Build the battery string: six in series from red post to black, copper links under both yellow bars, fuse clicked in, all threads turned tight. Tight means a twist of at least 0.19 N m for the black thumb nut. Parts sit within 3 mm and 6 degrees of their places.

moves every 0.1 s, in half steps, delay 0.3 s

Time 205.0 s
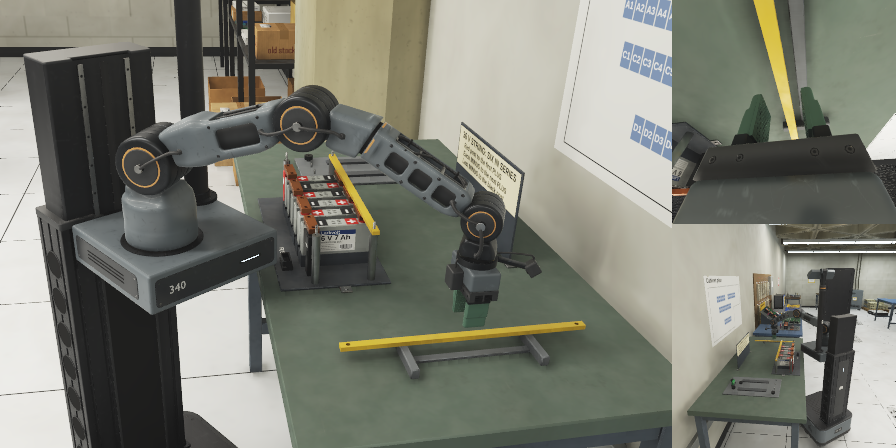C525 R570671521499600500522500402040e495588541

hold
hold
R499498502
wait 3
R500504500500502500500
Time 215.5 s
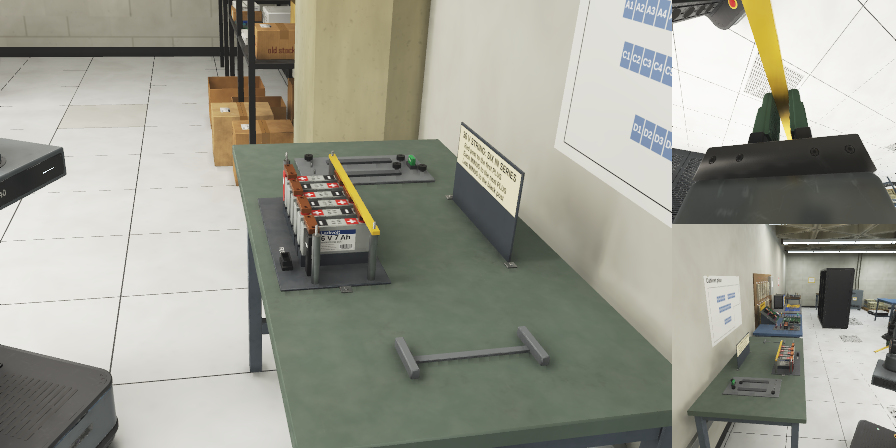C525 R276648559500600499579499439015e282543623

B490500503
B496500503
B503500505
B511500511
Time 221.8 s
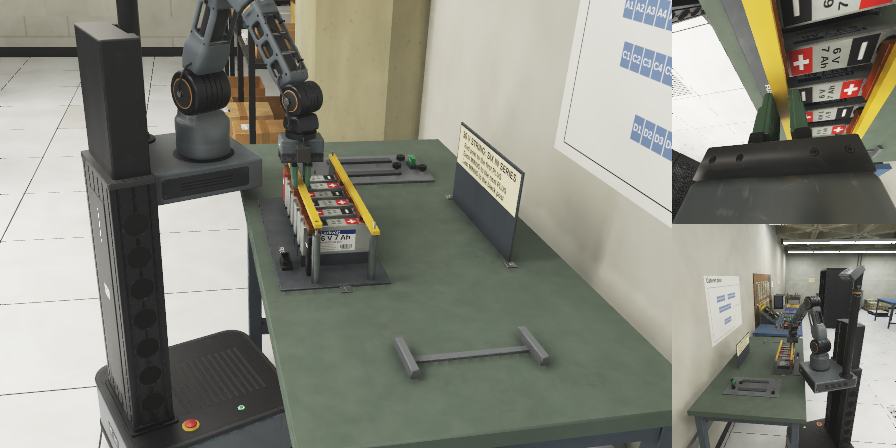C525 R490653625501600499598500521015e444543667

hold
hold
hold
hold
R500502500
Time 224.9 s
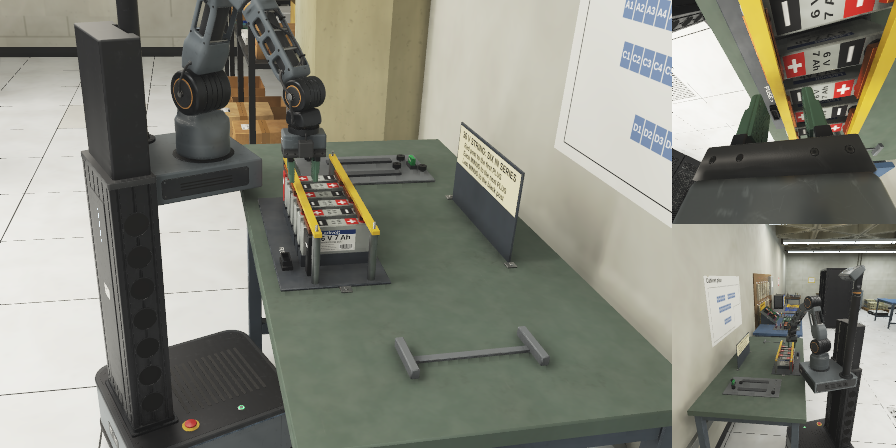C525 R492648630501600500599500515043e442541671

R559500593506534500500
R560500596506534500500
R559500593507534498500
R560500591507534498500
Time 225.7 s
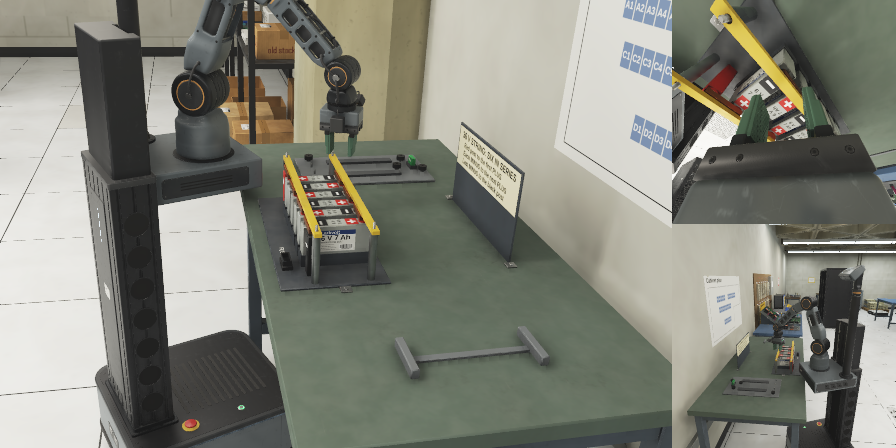C525 R517645671503600507594500466043e450543681

R560522590505534495500
R560528590505532495500
R560530590505532495500
R560530590505532495500
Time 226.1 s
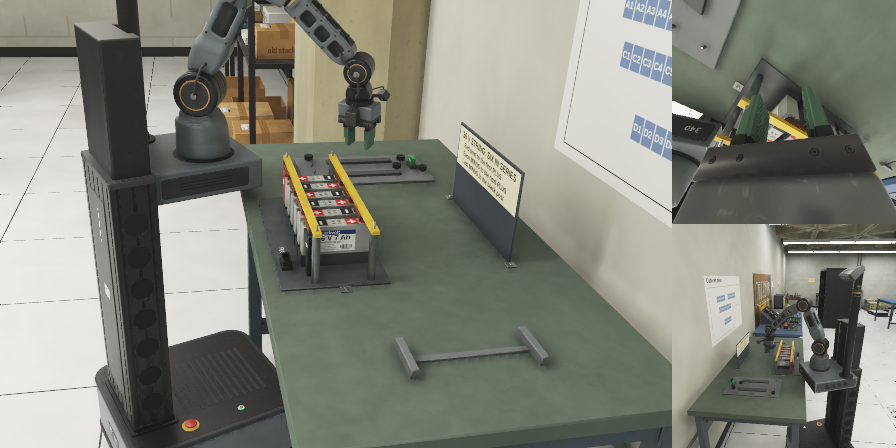C525 R528648690507599510583499444043e458546686

R558530589505532495500
R560530590504534495500
R561530588504534495500
R561532588504532493500
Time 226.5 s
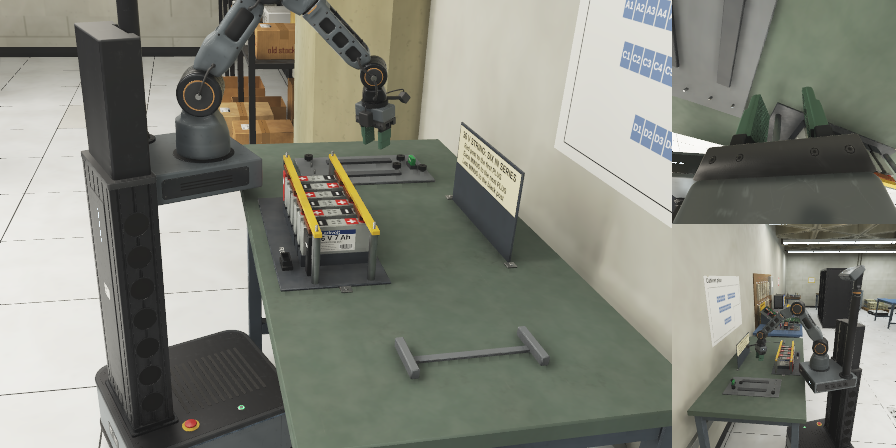C525 R540654710512599511567500426043e468552694

R561532588504532493500
R561530588504532493500
R557532585504532495500
R554534582502530494500
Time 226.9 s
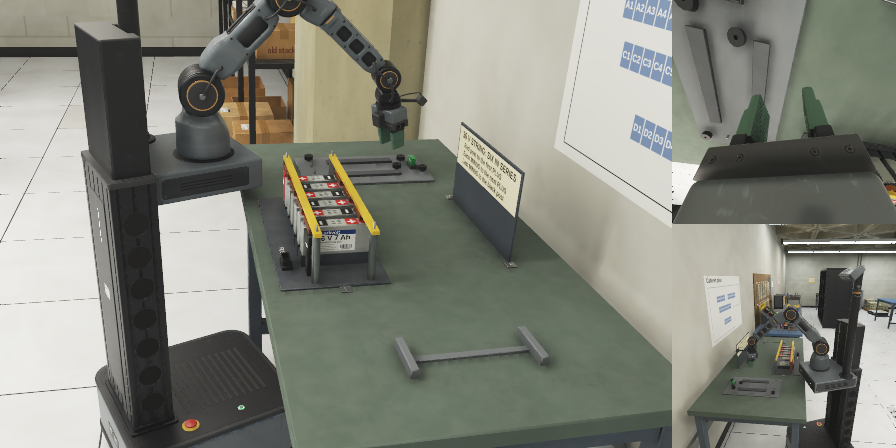C525 R551660726518598510550499414043e477562703

R547532569502526494500
R537528552502520494500
R524522532501512496500
R514514516501506498500
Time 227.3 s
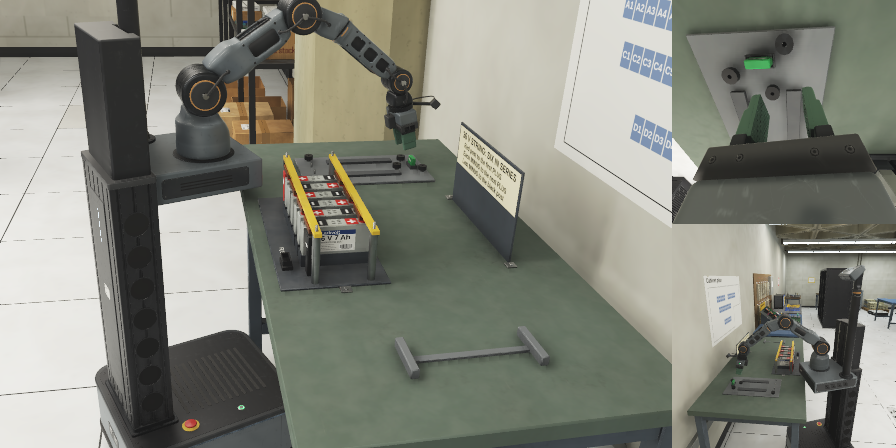C525 R562666744523597507530499404043e484575713

R507508506
hold
hold
R500500500
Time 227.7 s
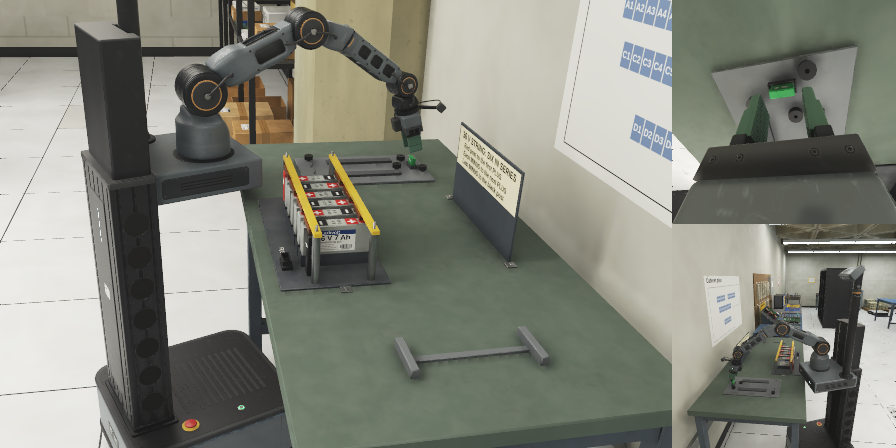C525 R566670751525597505521500402043e486581716

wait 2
R499502502
R497504503500502500500
R497510503
R497516503
R499524502
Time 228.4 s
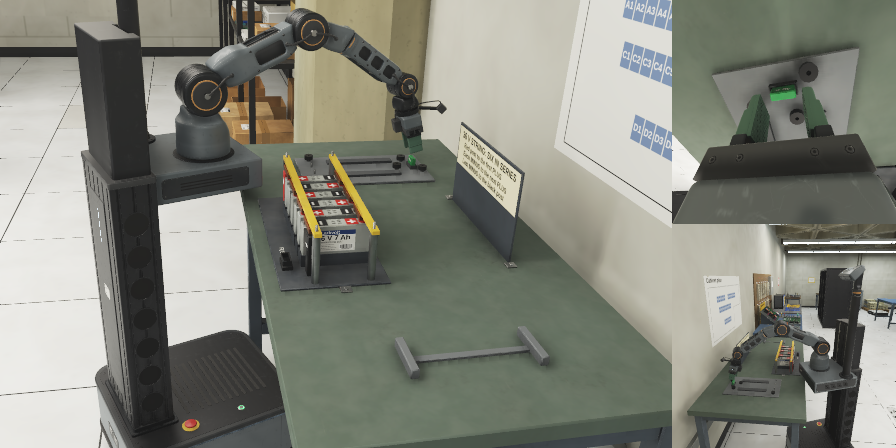C525 R566670751525597505521500402043e486581716

R500530500
R500530500
R500526500
R500516500
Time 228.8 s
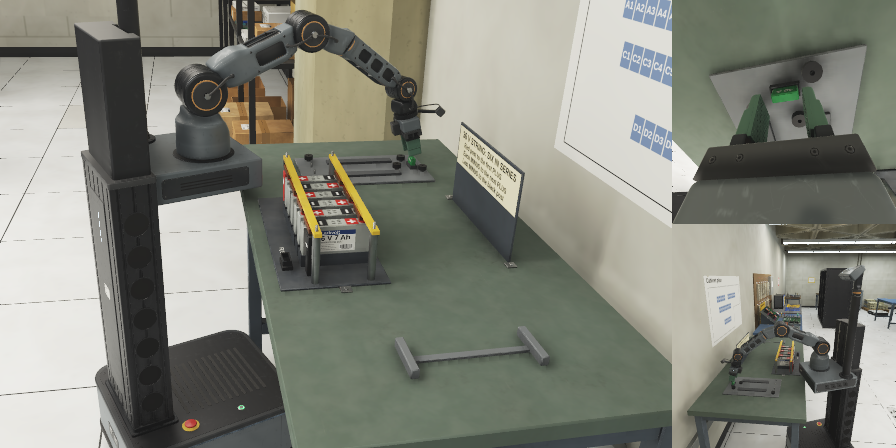C525 R566674751525597505521500402043e487584717

R498508499
R500502500
hold
R500500500500500500460
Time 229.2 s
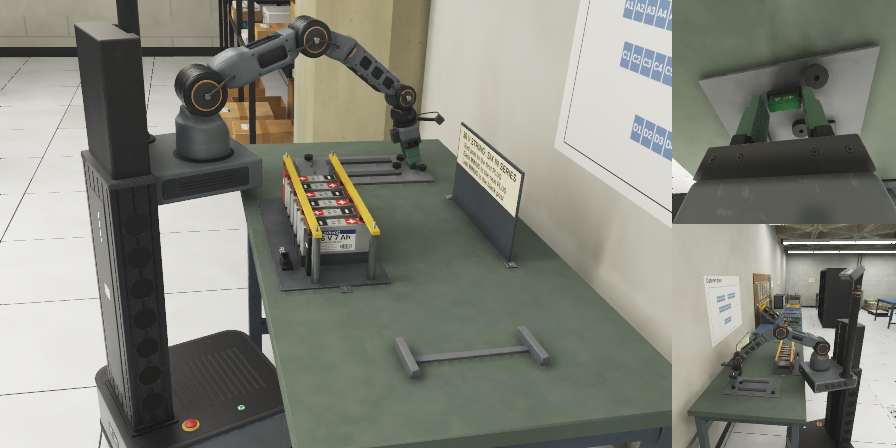C525 R566679751525597505521500402043e488586717

R500500500500500500460
R500500500500500500460
hold
R500500500500500500462
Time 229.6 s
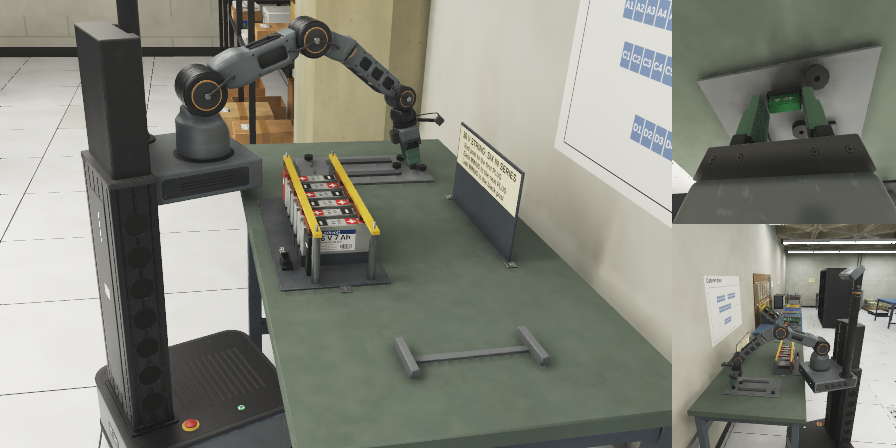C525 R566679751525597505521500402043e488586717

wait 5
R500496500
R499490498
R499474498
R496458493
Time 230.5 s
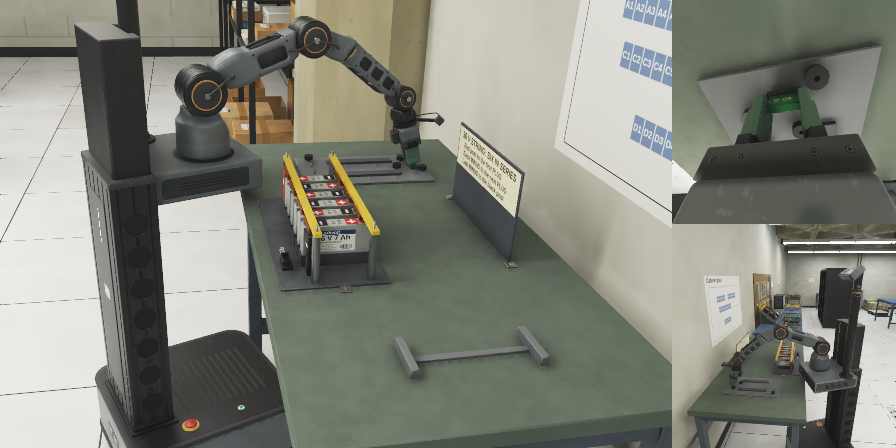C525 R566679751525597505521500402035e488586717

R488446478
R480444461
R469452441
R461462425
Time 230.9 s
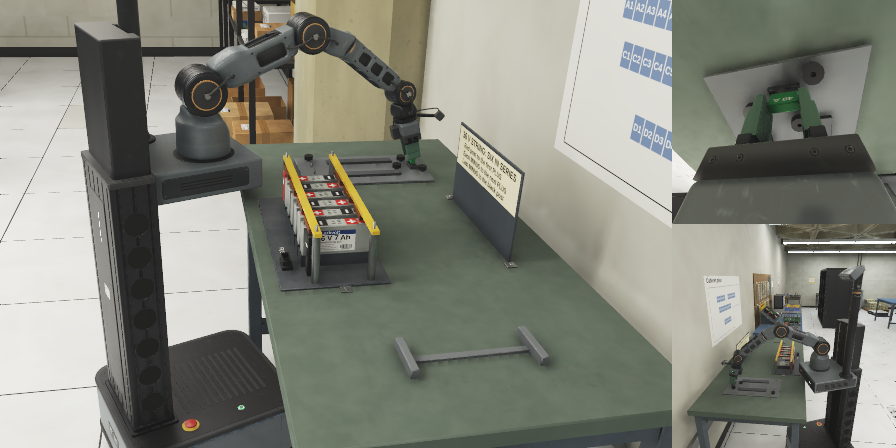C525 R564671749525597505521500402035e486579715

R454468412
R451472409
R449476407
R451476407
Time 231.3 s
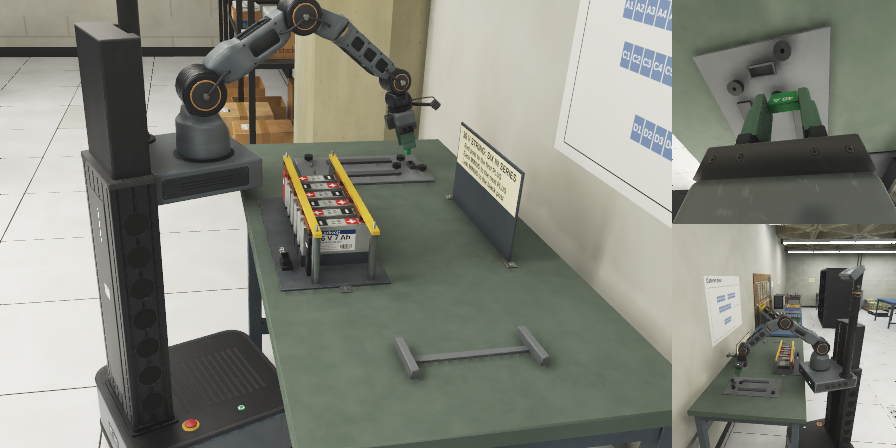C525 R558663737526597505521500402035e479565707

R451476407
R451476407
R451474407
R451474407
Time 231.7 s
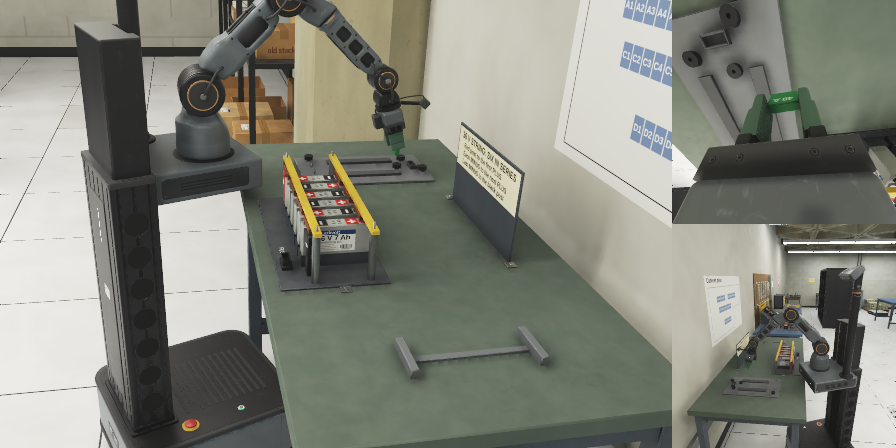C525 R547657714526597505521500402035e470555697

R451476407
R451476407
R453474410
R453474408
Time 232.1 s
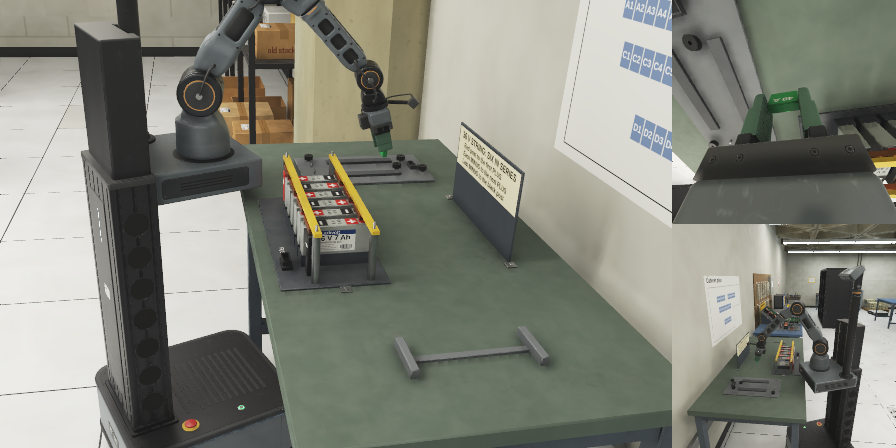C525 R538652697526597505521500402035e460547688

R453476408
R451476407
R451478407
R452482405
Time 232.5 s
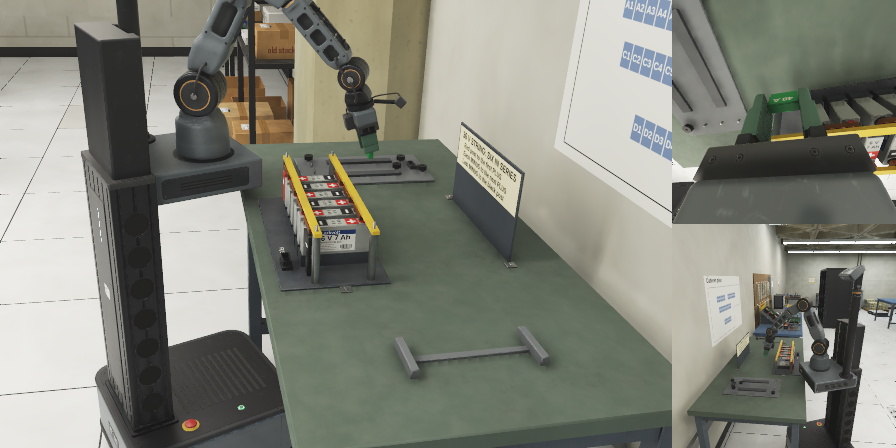C525 R528647677526596505521500402035e451543682

R452488405
R452494405
R452498405500500500500
R450500403
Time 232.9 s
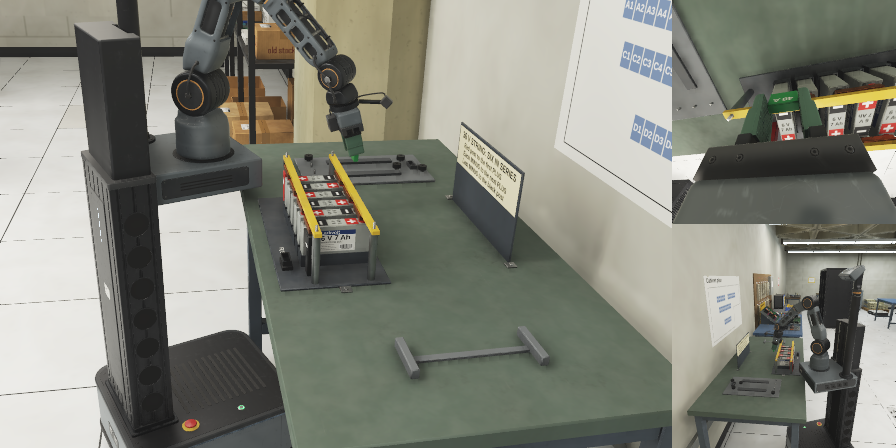C525 R518643657526596505521500402035e443541678

R450500403
R452500404
R452500404
R450500403
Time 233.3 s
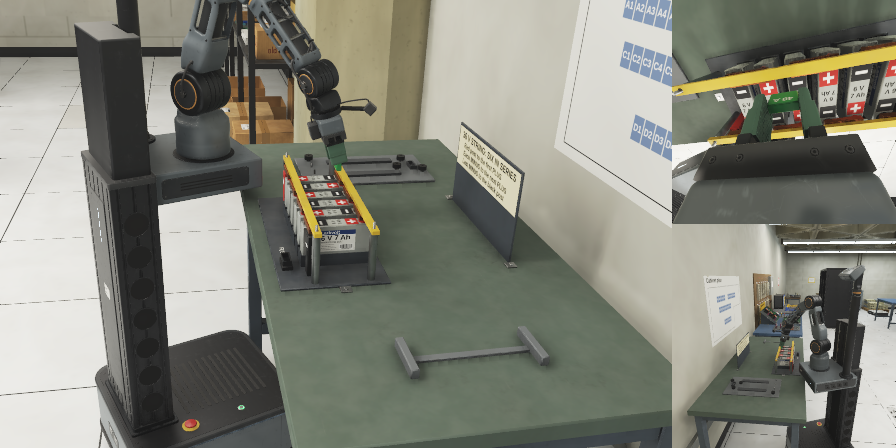C525 R508642637526596506521500402035e441541672

R450500403
R452504405
R454514410
R459528416
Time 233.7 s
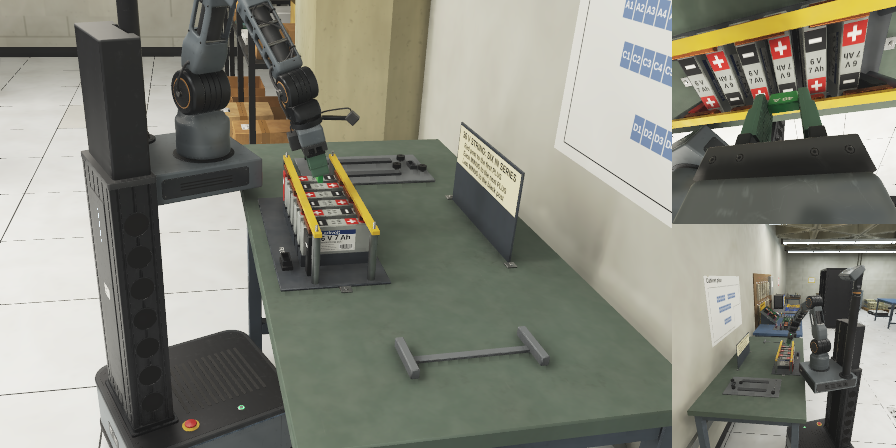C525 R497642617526596506521500402035e440543664

R466550428
R472570442
R480582459
R487586473
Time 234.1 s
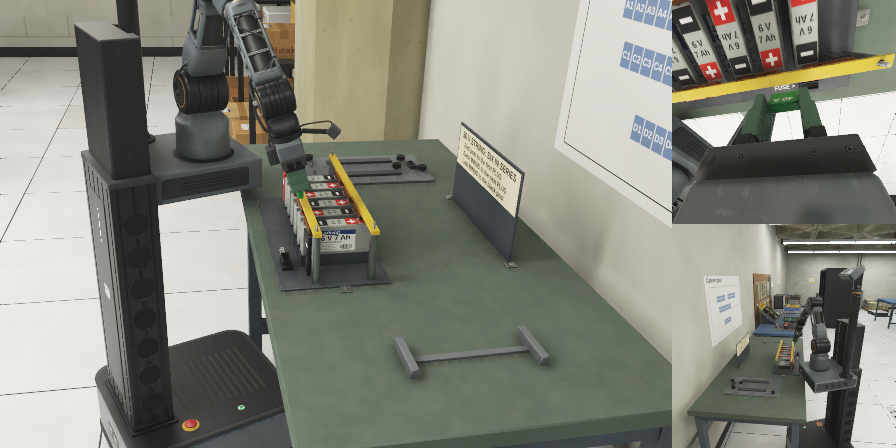C525 R488646598526596506521500402035e441548652

R492576485
R496558491
R497534495
R499516498
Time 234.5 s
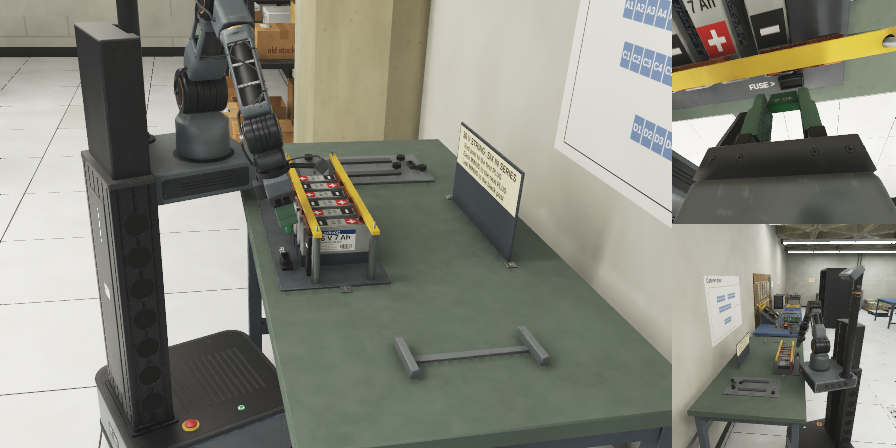C525 R485664590526596506521500402035e445557640

R500506500
R500502500
hold
hold
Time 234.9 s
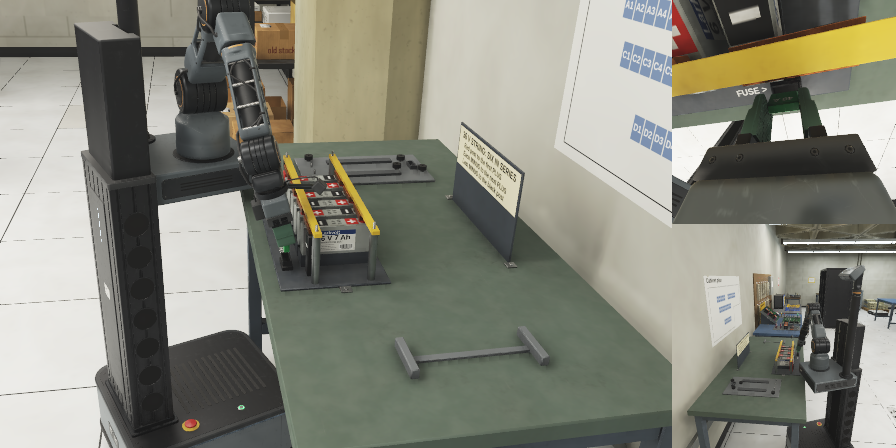C525 R484670589526596505521500402035e446559638

R500502500
R502504499
R502512499
R502518499
R500520500
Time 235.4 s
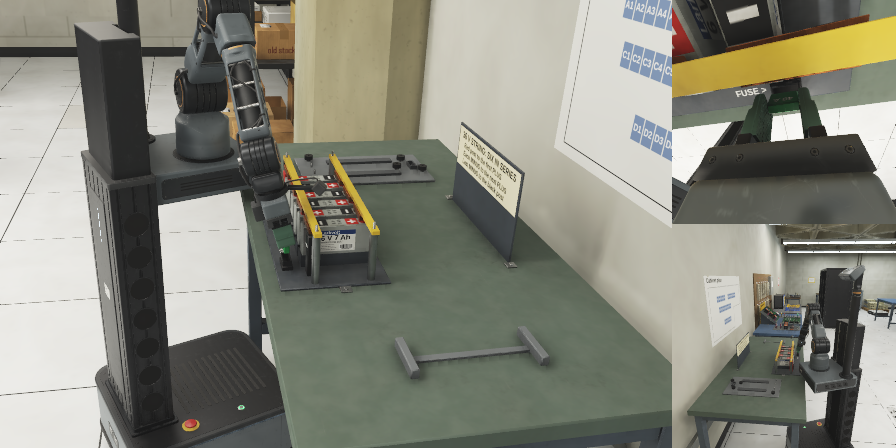C525 R484671589526596505521500402035e446560637

R500518500
R500516500
R500514500
R500516500
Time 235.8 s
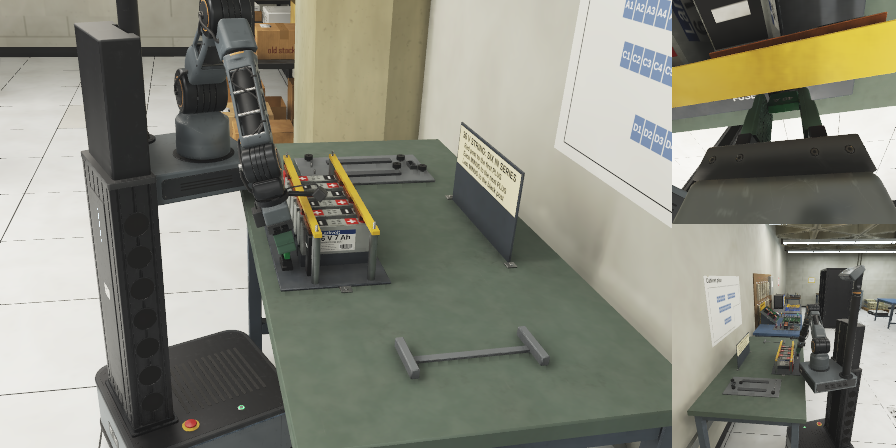C525 R484675589526597505521500402035e447562635

R500520500
R500522500
R502526501
R502530501
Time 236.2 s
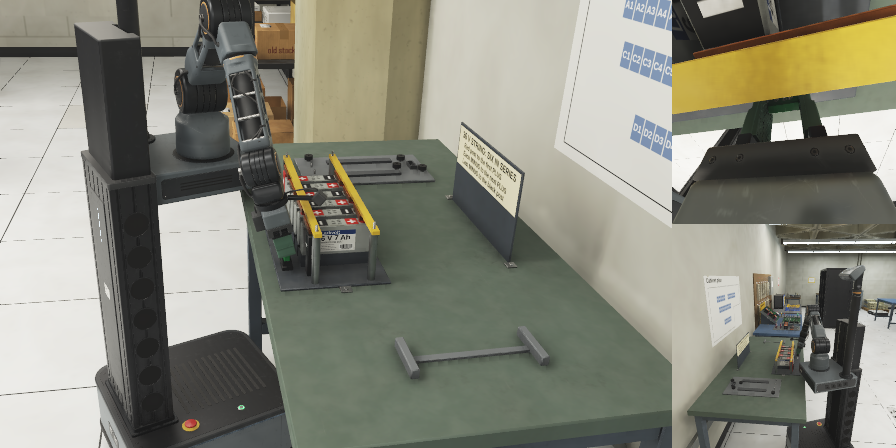C525 R484676589526596505521499402035e447563635

R502526501
R500528500
hold
hold
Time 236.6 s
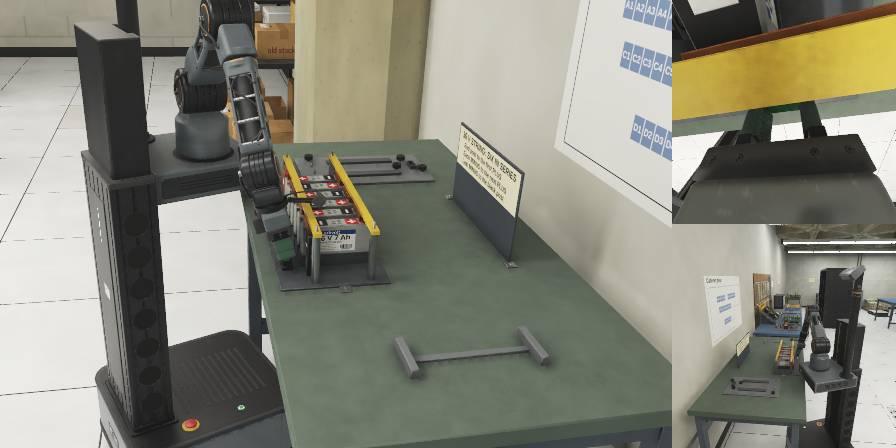C525 R484677589526596505521499402035e448564634

R502530501
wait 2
R502528501
R500526500
R500520500
R500514500
R500508500
R500502500
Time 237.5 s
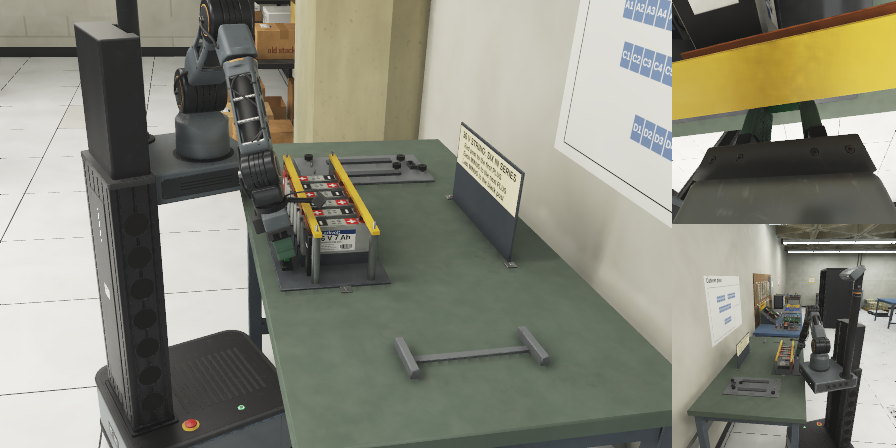C525 R484677589526596505521499402035e447564634

R500500500
R500498500
hold
hold
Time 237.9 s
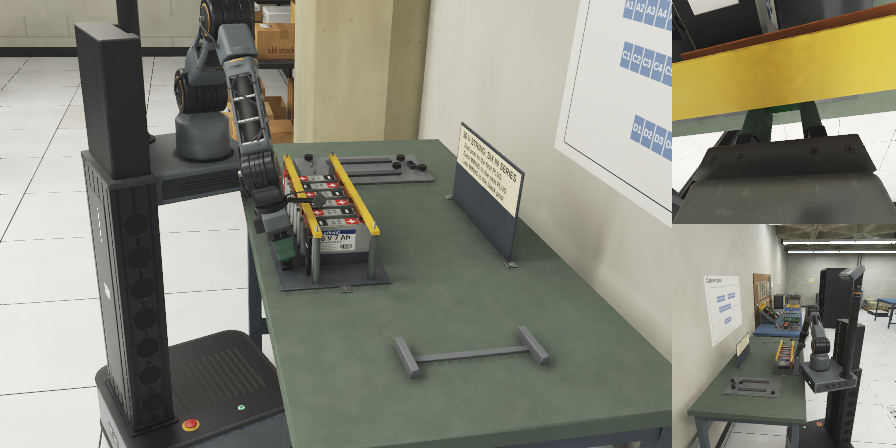C525 R484677589526596505521499402035e447563634

hold
R500498500502500501511
hold
hold
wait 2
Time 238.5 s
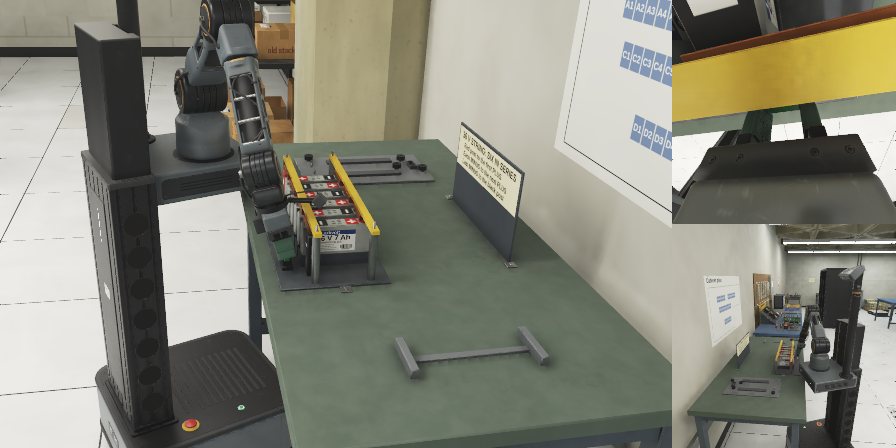C525 R484677589526597505521500402035e447563634

hold
R500498500
R500494500
R500482500
R501464502
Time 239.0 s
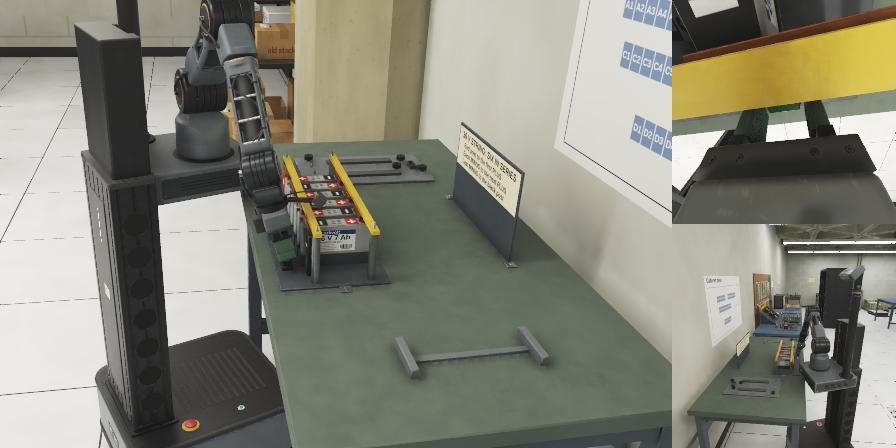C525 R484677589526597506521500402046e447563634

R502442507500498500500
R505422512499496502500
R510414524499494502492
R518422540499492502500
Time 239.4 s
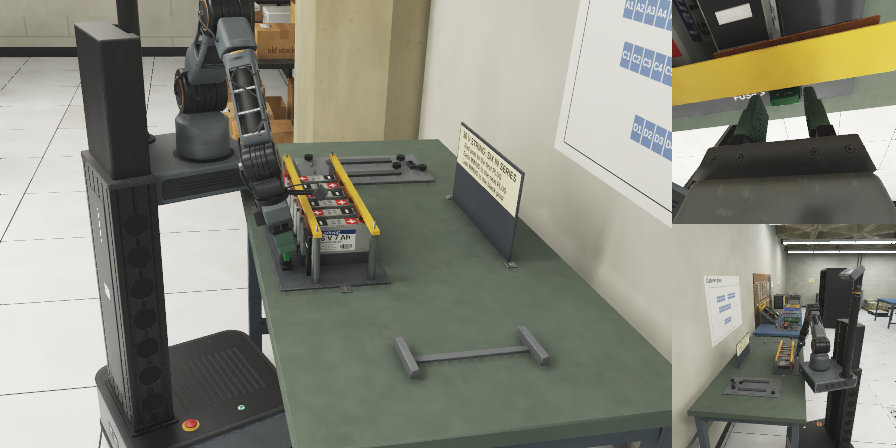C525 R485669589526596506521500402046e446559638

R527440559499488502500
R535460576499486504500
R542478587499482504500
R546490594501480504500
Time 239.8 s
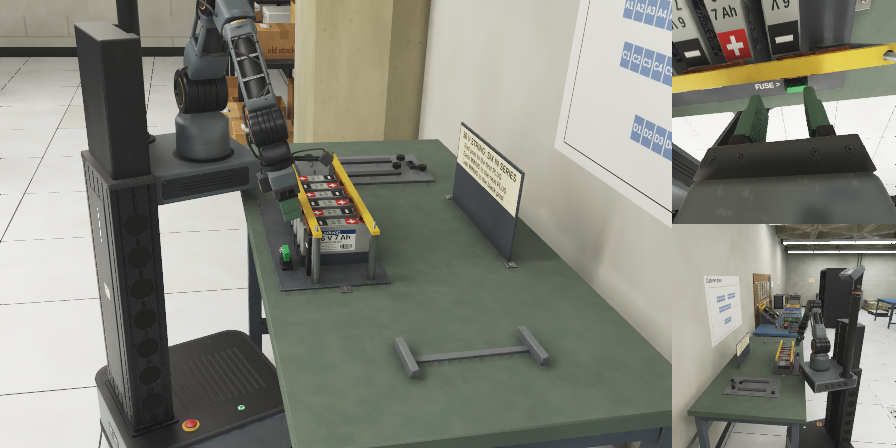C525 R488653597524597506527499404043e443550650

R545496598501480504500
R545500598499480504500
R545500598499480504500
R545502598499480504500
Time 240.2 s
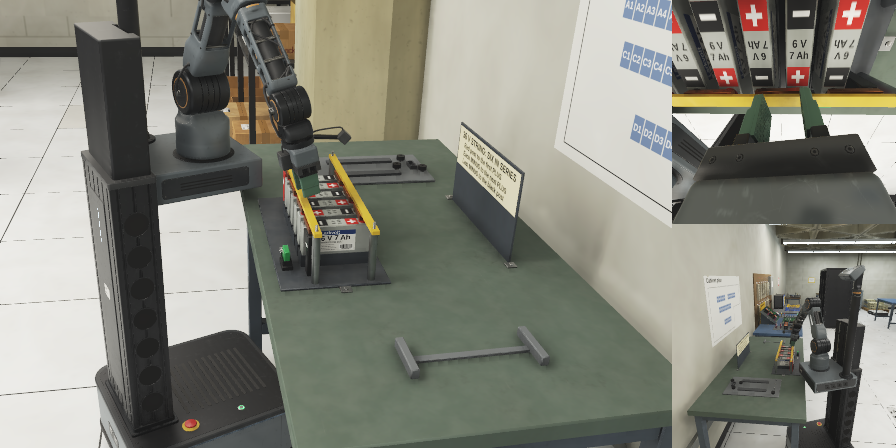C525 R498650620519598508542500409038e445545661

R547502598499480504500
R547502598497482503500
R547500598497480503500
R546500596499480504500
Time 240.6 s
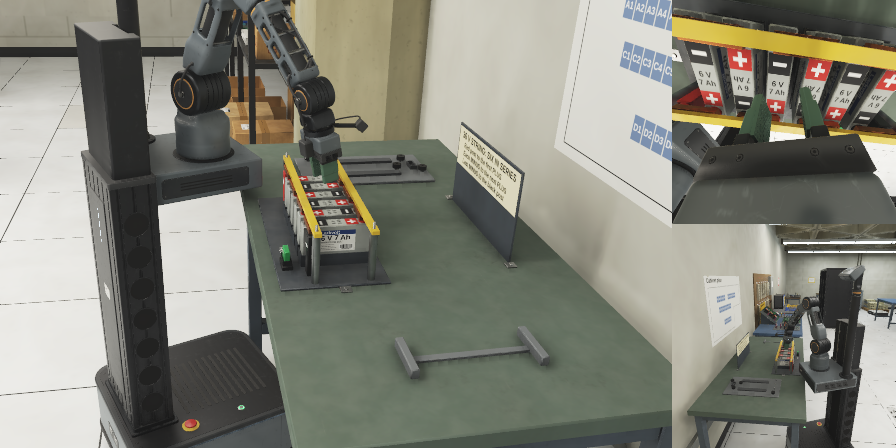C525 R506650638515598509553500415038e447543669

R548502596499480504500
R548504596499480504500
R547506598497480503500
R548510596497482503500
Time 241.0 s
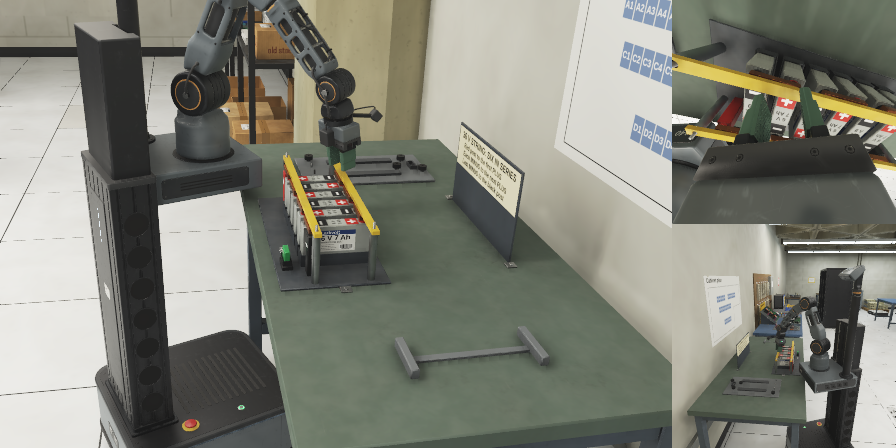C525 R516650659511599509564500424038e451544676

R546516594498482501500
R547524592498480501500
R546530594498480501500
R547532592497482503500
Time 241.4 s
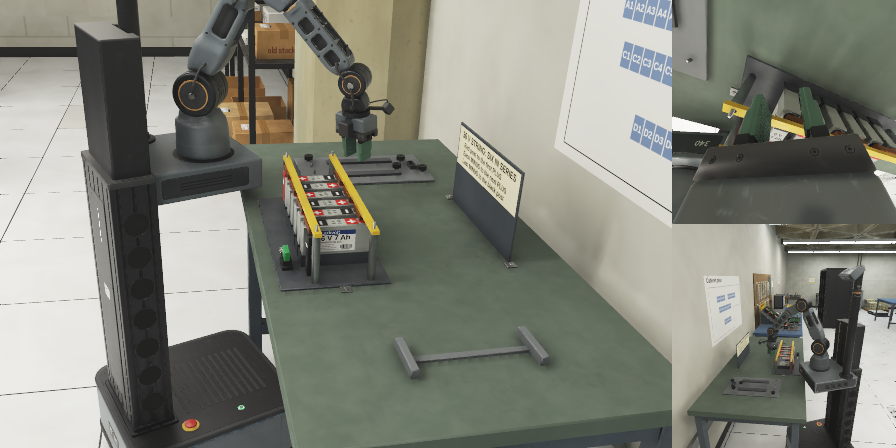C525 R525652680507599507574499433038e458546683

R547532592497482503500
R547532592498480501500
R546532594498480501500
R545532592498482501500
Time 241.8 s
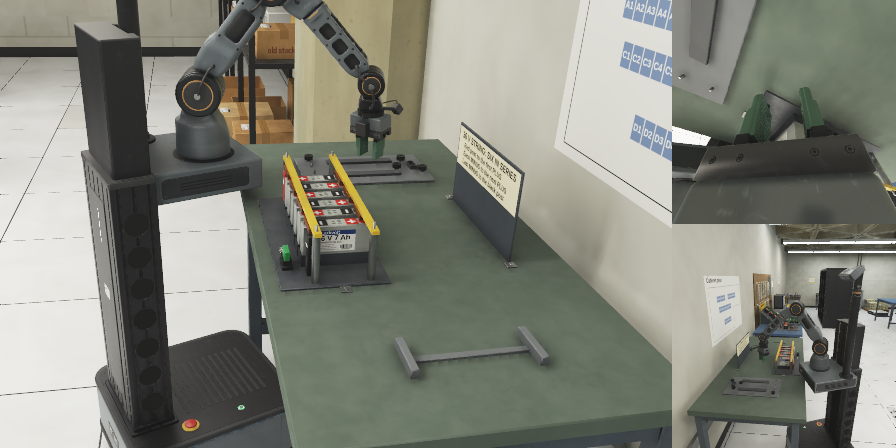C525 R534659700504600505583500444038e469553691

R545532592498482501500
R547532592498482501500
R547532592498482501500
R544530589496482501500
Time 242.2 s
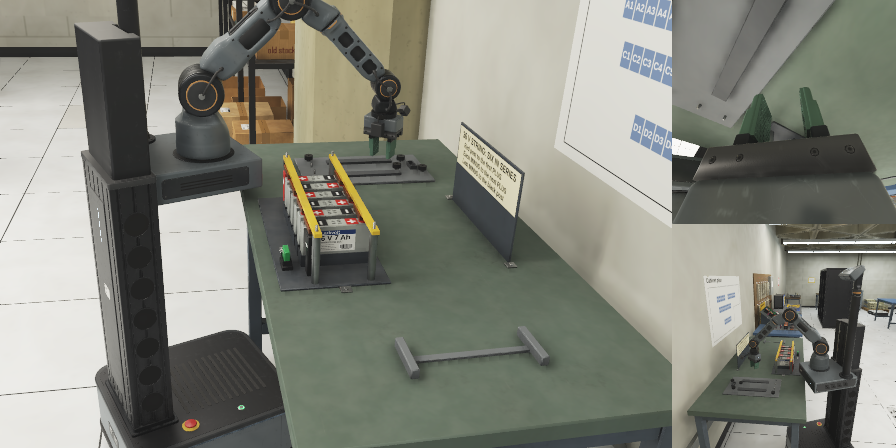C525 R544666722502600503591500458038e478562701

R539526577496484501500
R531520561498488501500
R520514539500492500500
R511508520
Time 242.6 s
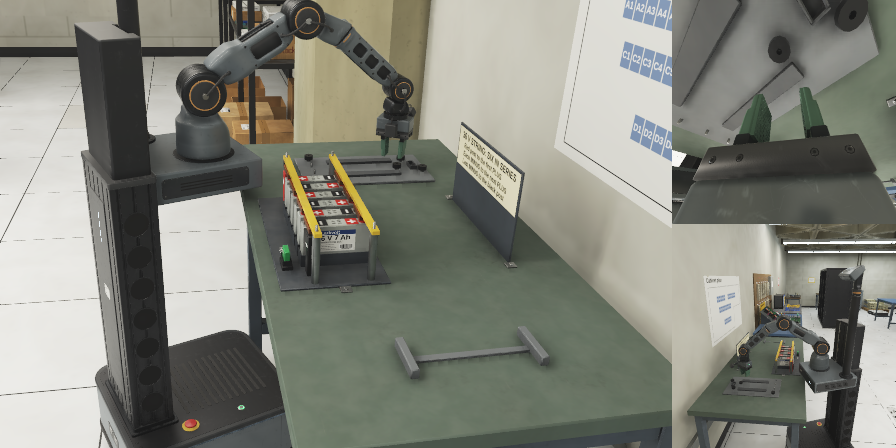C525 R552672739500600500595500469038e485576711

R504502507500498500500
R503500503500498500500
hold
hold
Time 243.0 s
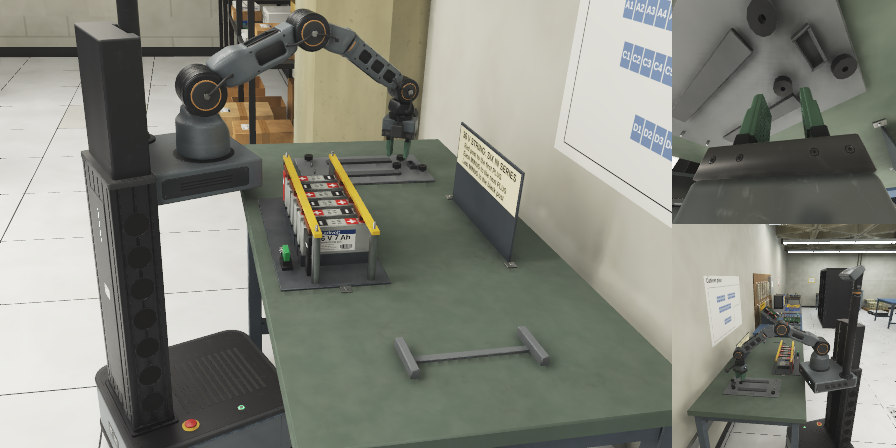C525 R554674744500600500596500472038e487581715

hold
R500504500500502500500
R498510499500504500500
R498522501500506500500
R498534501500506500500
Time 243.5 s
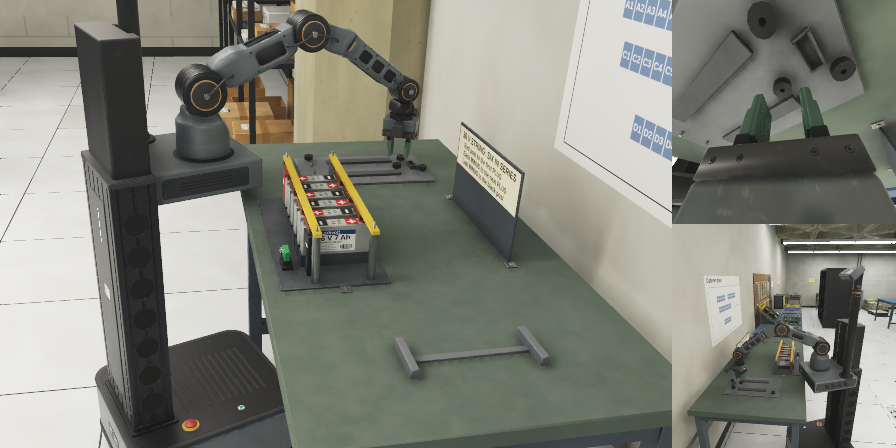C525 R555674745500600500596500472038e488582715

R499538502
R500534500500502500497
R500522500
R500510500
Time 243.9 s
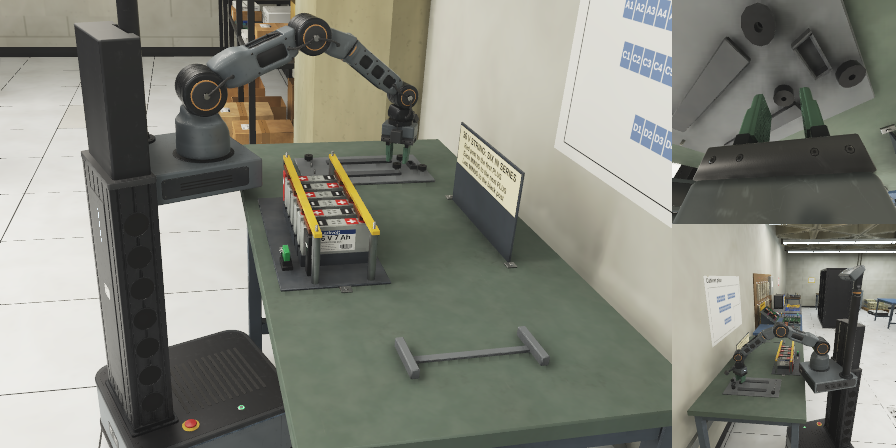C525 R554680745500600500595500469038e489585715

hold
R500500500500498500465
hold
hold
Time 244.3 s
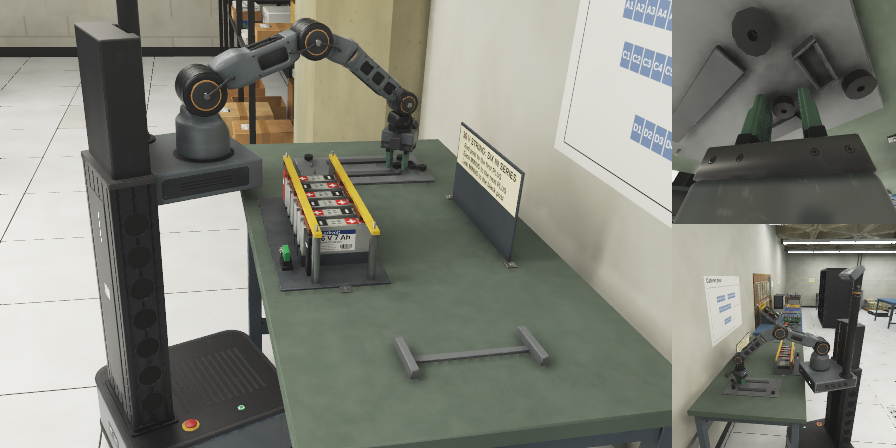C525 R554683745500600500595500469030e489587716

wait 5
R501498498
R501492498
R499474498
R495456495
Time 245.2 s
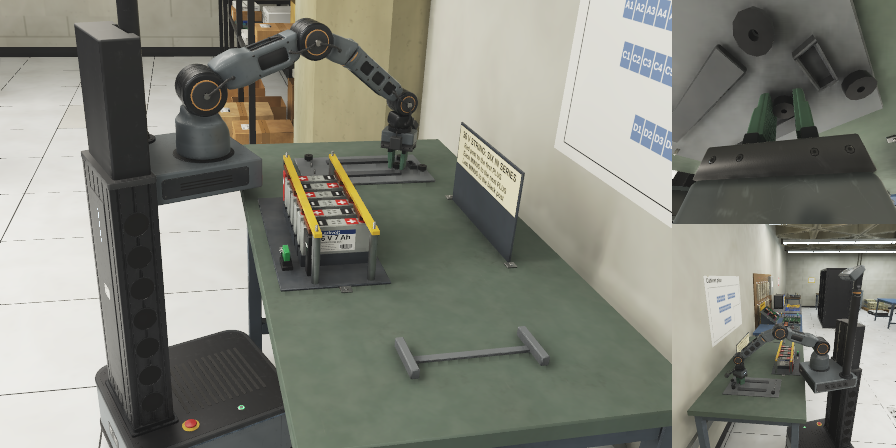C525 R554683745500600500595500469024e489587716

R486442484500496500500
R475438472500492500500
R460440456500488500500
R450446442500486500500
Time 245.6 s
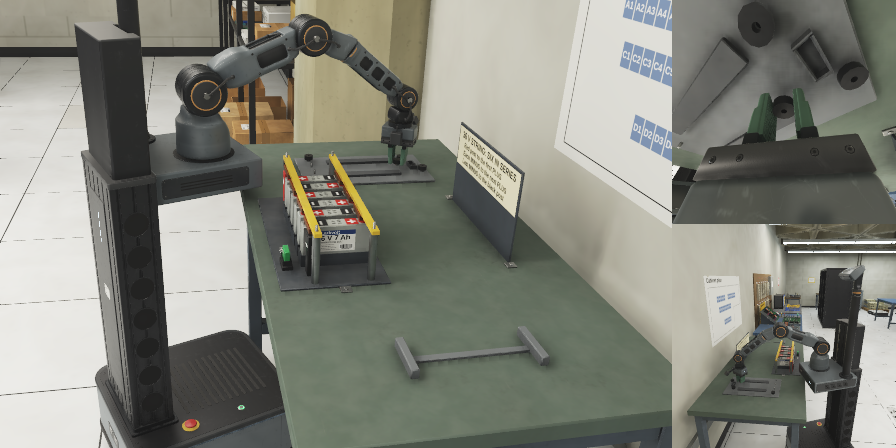C525 R554677744500600500595500470024e487580714

R442452432500484500500
R439456429499482502500
R438456426499480502500
R438456426499480502500
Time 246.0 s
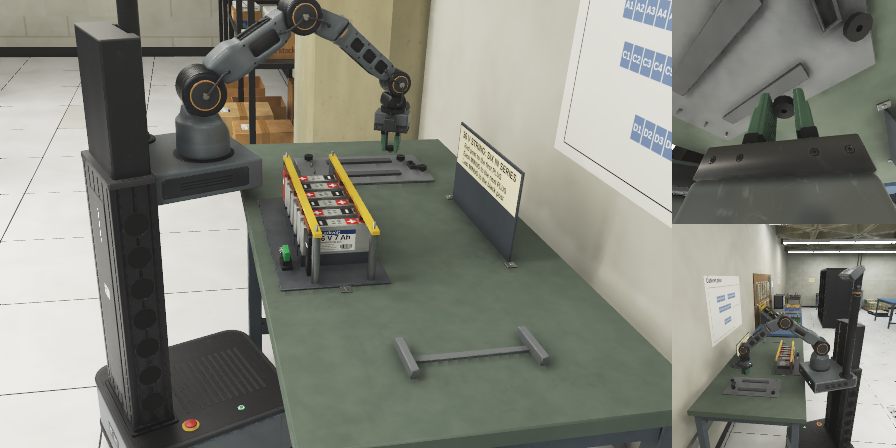C525 R545665734501600500598499478024e478564707

R438458426499480502500
R438458426500480500500
R437458428500482500500
R437458428498482501500
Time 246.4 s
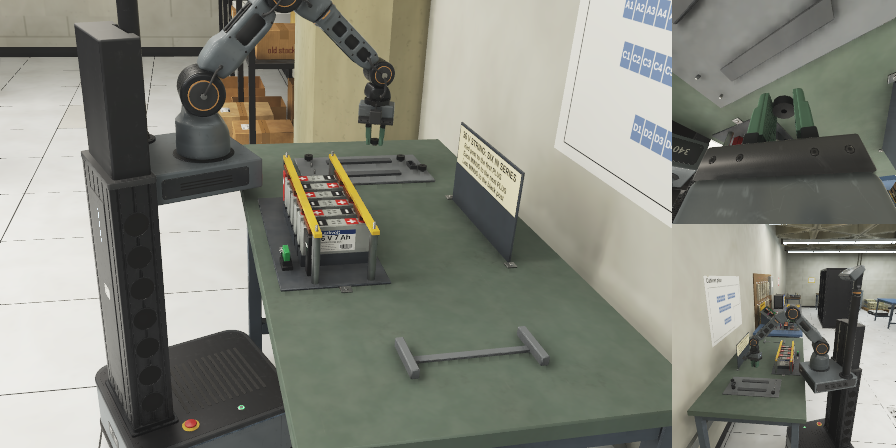C525 R531654716500600500600500494024e466552698

R439462427498482501500
R439468427499480502500
R444484434499482502500
R452502443500486500500
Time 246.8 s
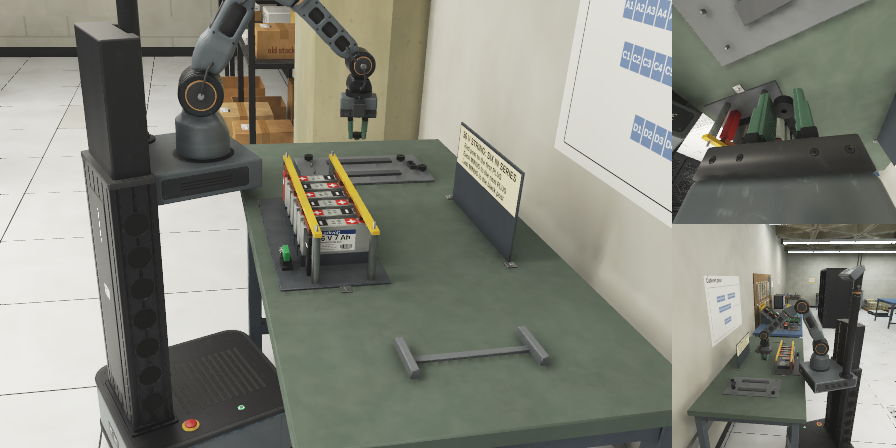C525 R519647702501600500600499506024e452543691

R466518457500490500500
R476524473499492502500
R489520487
R497512495
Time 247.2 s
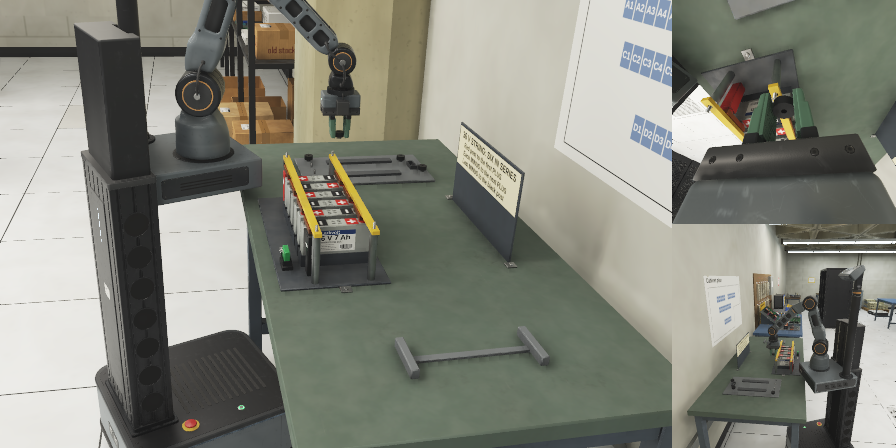C525 R509644689501600500598499518024e443540687

hold
hold
R500500500
hold
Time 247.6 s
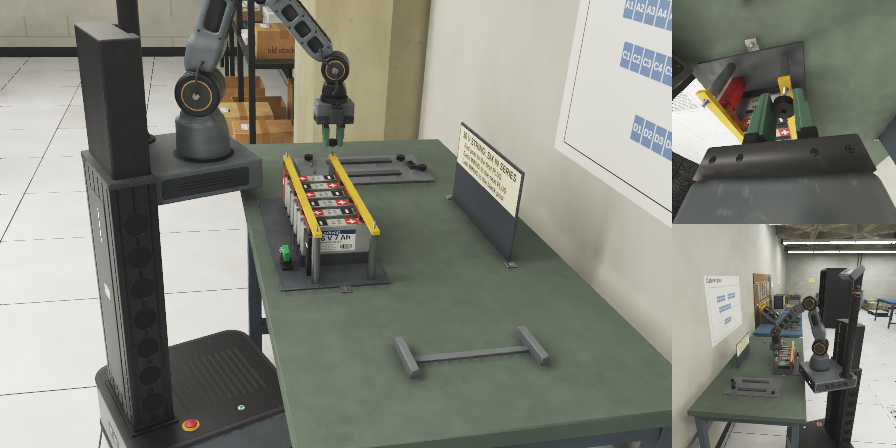C525 R506648686500600500598500521024e444540687

hold
R502502501
R504504501501500498500
R502510501
R500514500
R500516500
R500514500
